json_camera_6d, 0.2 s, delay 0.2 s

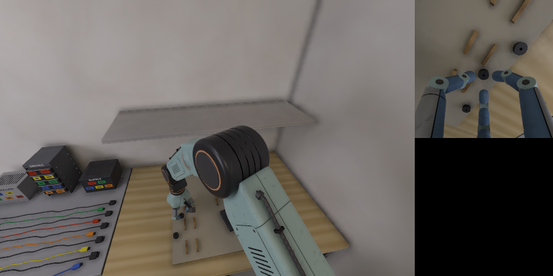R -118 327 724, -1 82 57, -97 13 -19, 35, tips 0 -26 146, 22 12 146, -22 13 146. Base. Camera 734, 0 -83 -56
{"arm": {"position": [-0.118, 0.327, 0.724], "rotation": [0.230, 0.552, -0.801, -0.973, 0.126, -0.192], "gripper": 0.035, "thumb": [0.000, -0.026, 0.146], "index": [0.022, 0.012, 0.146], "middle": [-0.022, 0.013, 0.146]}, "base": [0.000, 0.000, 0.000]}

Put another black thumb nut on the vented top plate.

{"arm": {"position": [-0.118, 0.351, 0.742], "rotation": [0.229, 0.554, -0.801, -0.973, 0.125, -0.192], "gripper": 0.035, "thumb": [0.000, -0.025, 0.146], "index": [0.022, 0.012, 0.146], "middle": [-0.022, 0.013, 0.146]}, "base": [0.000, 0.000, 0.000]}
